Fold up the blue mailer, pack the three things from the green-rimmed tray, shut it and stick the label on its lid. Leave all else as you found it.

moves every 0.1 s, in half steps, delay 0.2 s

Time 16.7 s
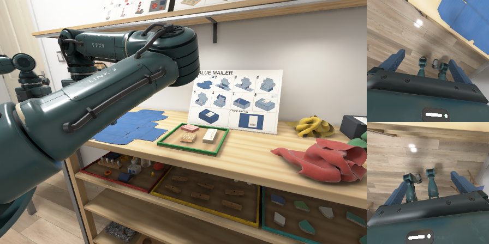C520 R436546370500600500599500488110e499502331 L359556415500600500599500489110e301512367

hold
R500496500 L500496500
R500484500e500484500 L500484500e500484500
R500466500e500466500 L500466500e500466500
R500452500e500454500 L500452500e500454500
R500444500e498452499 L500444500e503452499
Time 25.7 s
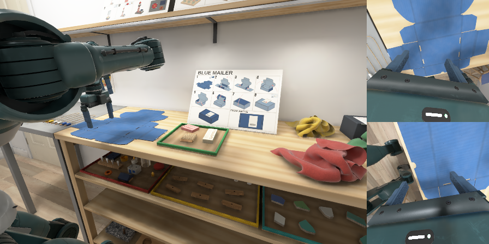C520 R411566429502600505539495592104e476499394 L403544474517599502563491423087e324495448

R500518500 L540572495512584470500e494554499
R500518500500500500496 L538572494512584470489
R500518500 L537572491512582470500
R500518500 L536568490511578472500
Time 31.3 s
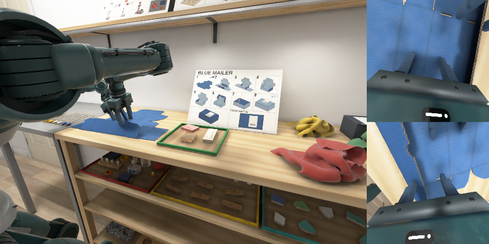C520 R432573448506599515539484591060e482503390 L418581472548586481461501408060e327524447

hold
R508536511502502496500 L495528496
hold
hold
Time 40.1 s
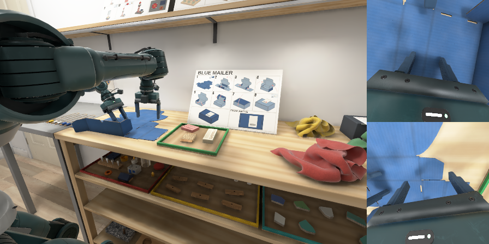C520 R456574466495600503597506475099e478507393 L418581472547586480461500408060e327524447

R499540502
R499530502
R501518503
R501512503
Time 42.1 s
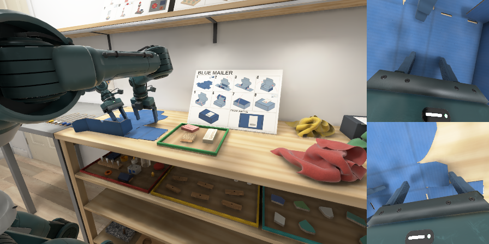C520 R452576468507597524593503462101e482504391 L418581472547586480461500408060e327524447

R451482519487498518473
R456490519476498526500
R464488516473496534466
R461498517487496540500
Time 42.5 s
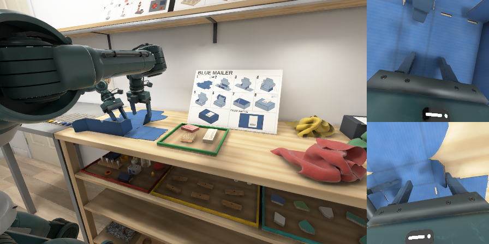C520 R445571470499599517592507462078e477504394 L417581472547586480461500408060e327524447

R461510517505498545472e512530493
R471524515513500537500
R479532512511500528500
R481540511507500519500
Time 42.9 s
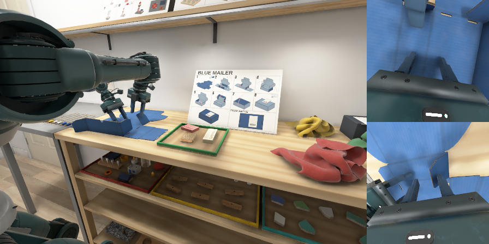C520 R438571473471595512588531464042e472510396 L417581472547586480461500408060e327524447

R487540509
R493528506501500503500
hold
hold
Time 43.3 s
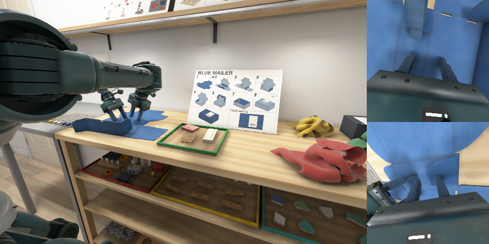C520 R434578475461591516584542465036e474517395 L417581472547586480461500408060e327524447

hold
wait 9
R515480496493500486500
R534458490488500470500
R555456482482500454500
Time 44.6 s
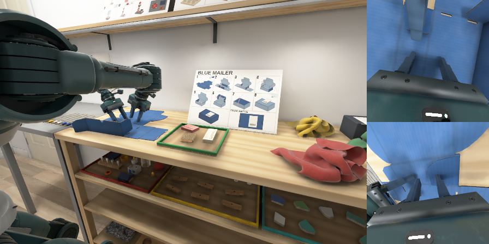C520 R434579475462591516584541465036e473518395 L417581472547586480461500408060e327524447

R566476474478500448516 L496520498
R542488467487500458500e499458502 L476486504504500511500e497506501
R508496460498500477528e526466488 L454444509507498517500e472454507
R488502455504502487500 L441406512511498519500
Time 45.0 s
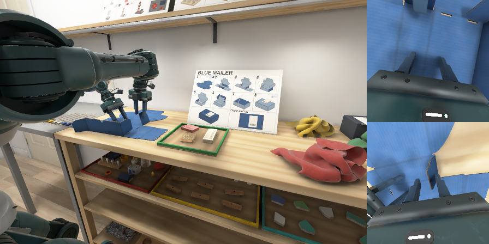C520 R445571470493600504592508462042e471508397 L417581472546587480461500408060e327524447

R479506457506502492523 L434404504510498520492
R474512466505500494500 L422430483513500533500
R470516470504500495517 L408452461516500545485
R467516471506500496500 L404468441517500548500
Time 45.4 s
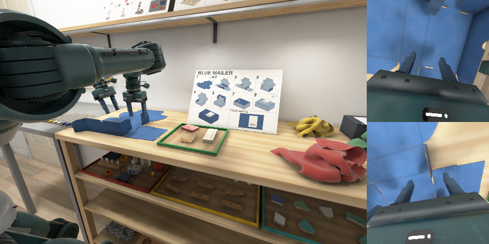C520 R442571461503600507592500461078e476502394 L404564473533594488462501407054e320513448

R468516474506500496512 L407480429517500544496e463460489
R473518478505498498500 L421490414511500528500e452472484
R478522481505500498500 L436496401504500511495e440486478
R488528488 L443500393
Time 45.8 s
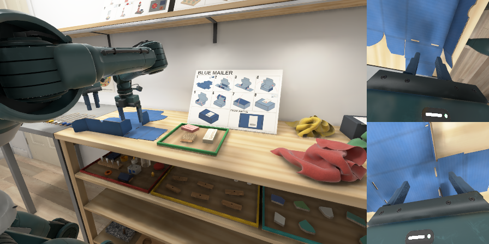C520 R436574456506599511592499461100e478502393 L385558461502600500462501408040e311504446

R494532495500500500500 L447506393497500501497
R499532497e493512506 L457520404
R502528496 L468540423
R502526496 L481574456
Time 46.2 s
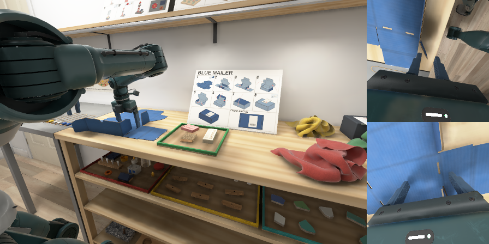C520 R433580453506599512592499461100e478504393 L373559439501600501462501408032e299502441

R502524496 L494594484
R502526496 L501570498
L502528501
hold
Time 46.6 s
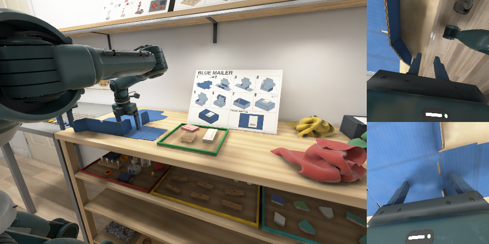C520 R433583453505599514592500461100e478505393 L370575431500600500462500407032e296510439

L501500503
hold
hold
L502500505
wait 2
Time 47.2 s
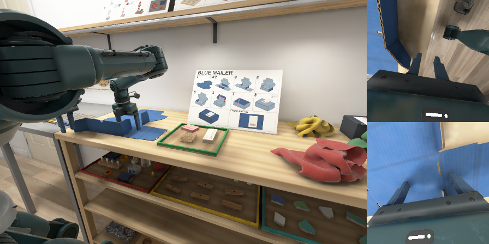C520 R433583453505599514592500461100e478505393 L370575431500600500462500408032e296510439

hold
R504524495 L509508524
L515516547e518498509
L517520557
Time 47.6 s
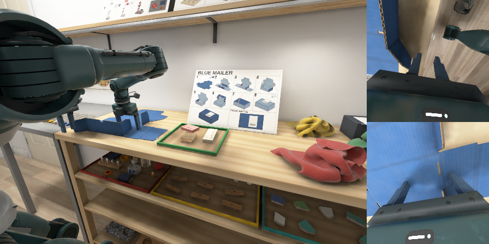C520 R433583453505599514592500461100e478505393 L370575432500600500462500408032e296510439

L514518553
L509512546
L503506539500500500508
L510502536499500497500
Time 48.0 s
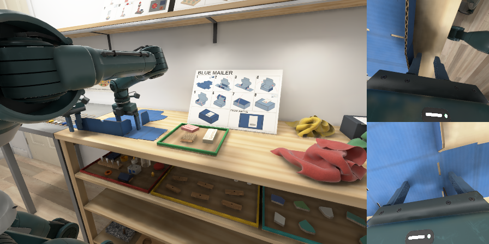C520 R433583453505599514592500461100e478505393 L374579443500600500462500408032e300511441

L520500532497500492509
L533500524495500487500
L541502517494500484493
L548502507493500483500
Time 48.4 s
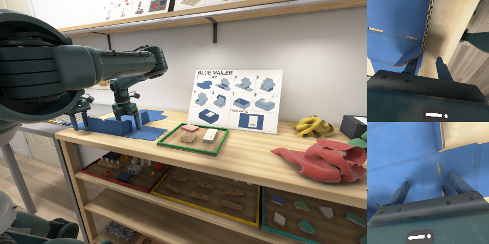C520 R433583453505599514592500461100e478505393 L375579449503600499462500408046e301511442

L548502496493500486482
L549502486496500489500
L544502481498500495479
L529502481e523498509
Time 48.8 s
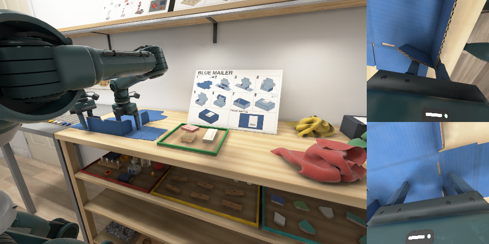C520 R433583453505599514592500461100e478505393 L384579450514599494462500407030e304513443

L516500485500500500500
L510500494
hold
hold
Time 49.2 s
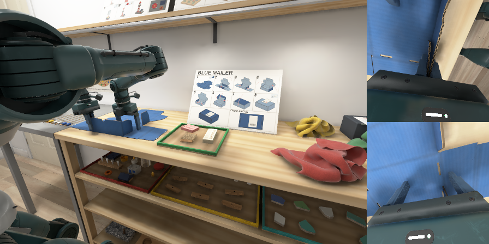C520 R433583453505599514592500461100e478505393 L390579446515599494462500407008e308513445

hold
hold
L501502498
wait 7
L495500506498500499515
L489500515498500499530
L475498524
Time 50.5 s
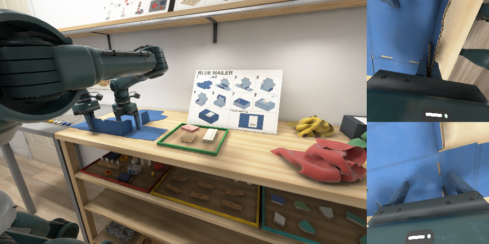C520 R433583453505599514592500461100e478505393 L391579446516599494462501407008e308513445

L464494529501500503540
L452492530505500509500
L449492533506500512540
L463486560501500503540
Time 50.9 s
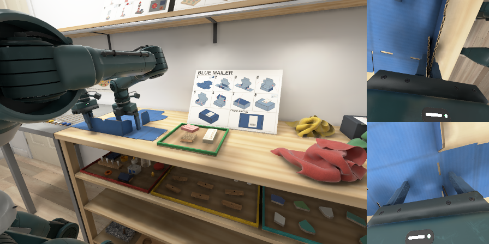C520 R433583453505599514592501460100e478505393 L387578449516598493462500407008e305513443

L485478592496494494540
L508476608495466496540e525488512
L524480602494434504540e551488522
L530488585494414508533e558488523
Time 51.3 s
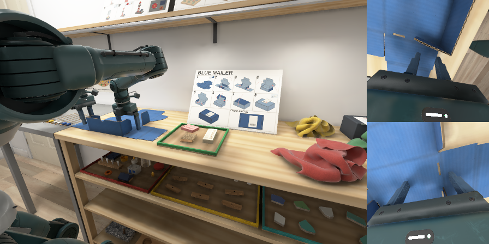C520 R433583453505599514592500460100e478505393 L379575462515599494464500407042e301511442

L531494566493406510530
L530498550493404510500
L529500541494406508518
L527504537493406510500
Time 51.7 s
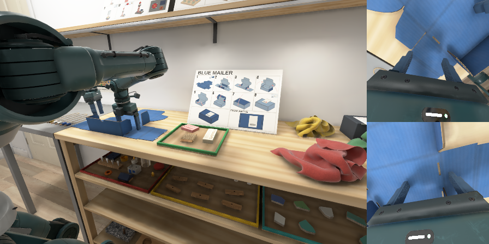C520 R433583453505599514592501460100e478505393 L385572479513599497519495402078e312509446

L527508537493408510504e559496511
L525516532494420508500
L519524525497436505500
L512540512498464504500
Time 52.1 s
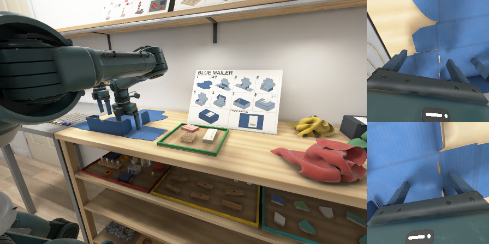C520 R433583453505599514592501460100e478505393 L391572487507600498577493437100e324509449

L506546505
L502544501
L501532503
L502518501
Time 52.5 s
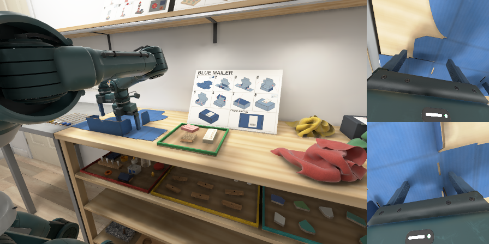C520 R433583453505599514592501460100e478505393 L394579490505600498593495463100e331512449

L502508501
hold
hold
R502526496 L517502501498502499500
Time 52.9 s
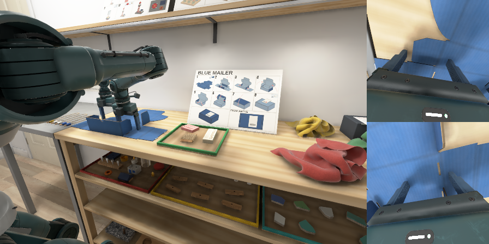C520 R433583453505599514592501460100e478505393 L394582491504600499593496462100e331514449

R499526497 L531498504498504499500
L530498503499504497500
L514498502501502498500
L511494501510502494500
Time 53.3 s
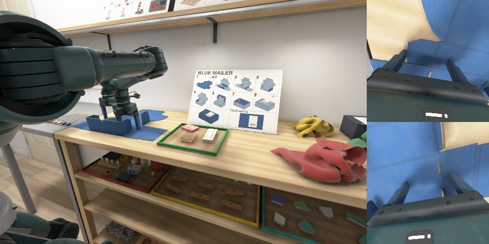C520 R433583453505599514592500460100e478505393 L397582491504600498592496461101e334514449

L511492501520502490500e462484500
L509490500529502485500
L512486499532502484500
L515478496521502488500
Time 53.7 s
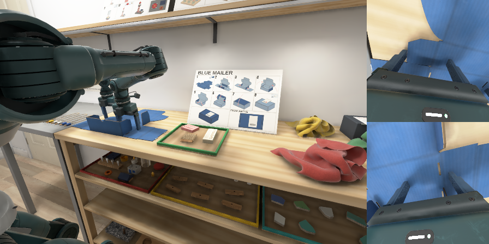C520 R433583453505599513592500460100e478505393 L397581491507599508592497461101e331513449

R499526497 L520468494
L527464491500502496500
L534468490497502496489
L537474487488502497500
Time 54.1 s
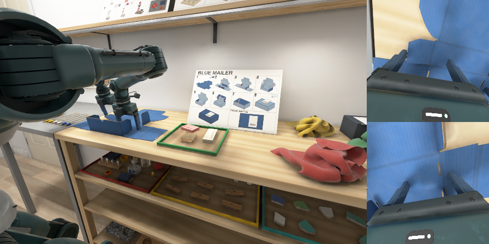C520 R433583454505599513592500460100e478505393 L399576490512597521592497460101e324510449

L546482482478504496473
L549492481464504496500
L552504478456504490465
L550524479459504474500
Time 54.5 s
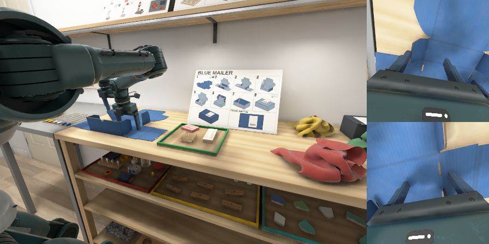C520 R433583454506599514592500460099e478505393 L403567489511599513592495460078e329507449

L544540483471504459472
L527554491480502462500e473550496
L517556497488500470500e476544495
L518542495493500481500e489532495
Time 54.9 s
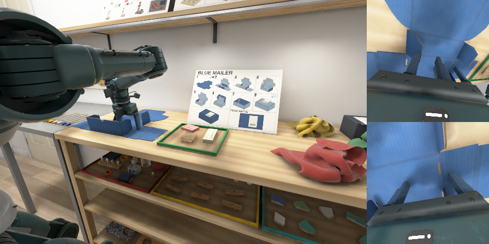C520 R433583454505599514592500460099e478505393 L414570484530594487587467462036e336514449

L515538496496500489500e500524496
L510526498
hold
hold
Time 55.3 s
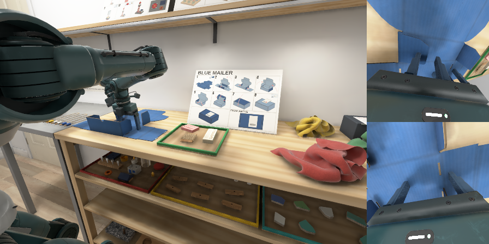C520 R433583454505599513592500460099e478505393 L416577483539591483583458464036e335519448

hold
hold
hold
hold
hold
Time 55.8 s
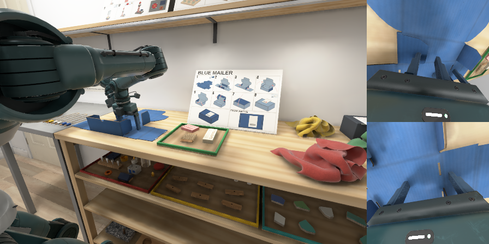C520 R433583454505599513592500460099e478505393 L417577483539591484583458464036e335519448

hold
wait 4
L502506501
L502508501
hold
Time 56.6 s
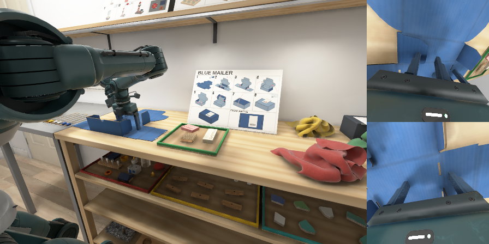C520 R433583454505599513592500460099e478505393 L417577483539591484583458464036e335519448

hold
L488480507505500513500
L471458515511500528500
L451456523518500542500
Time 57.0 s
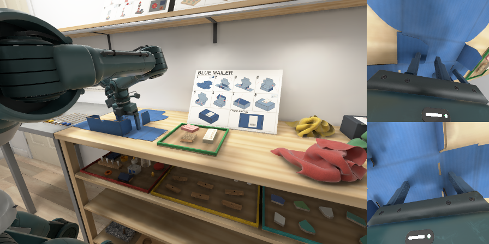C520 R433583454505599513592500460099e478505393 L416578483538591484584459464036e335519448

L438474528517500552494
L440498520496502551500
L447514508475502543500
L470516499475502526500
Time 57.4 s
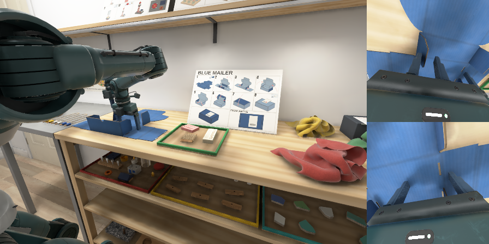C520 R433583454505599513592500460099e478505393 L406570487508600495591491460030e338510449

hold
L497504501496500503500
L499504502
hold
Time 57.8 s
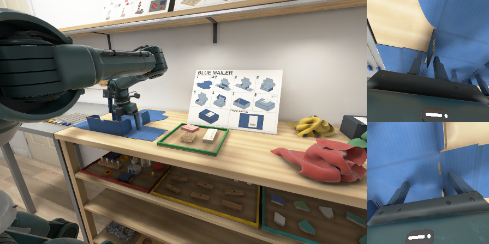C520 R433583454505599513592500460099e478505393 L400572487492598482592500460030e349511448

L501504503500500500470
hold
hold
hold
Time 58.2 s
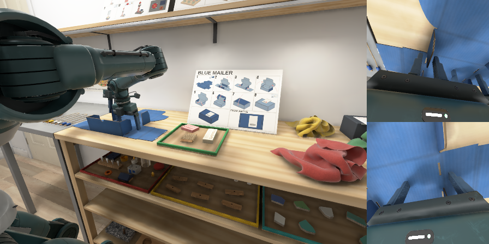C520 R433583454505599513592500460099e478505393 L400572487492598481592500460022e350511447

hold
hold
L499502502503500499500
L498502499514502493500
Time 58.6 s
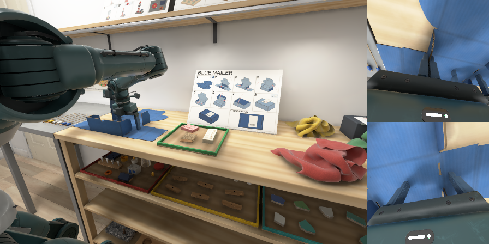C520 R433583454505599513592500460099e478505393 L400572487492598481592500460002e350511447

L497502496528502487500e419478512
L496502494539502483500
L493502492543502480500
L492504489545502479500
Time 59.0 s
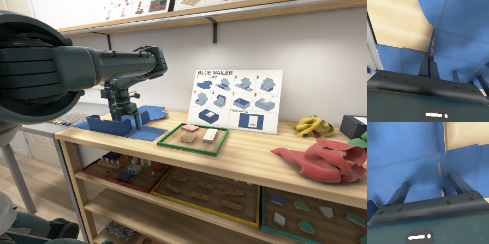C520 R433583454505599514592500460099e478505393 L400571485497600495591500459002e341509449

L491506487545500479500
L492508485543500480500
L492512485539502483500
L493518483531502486500
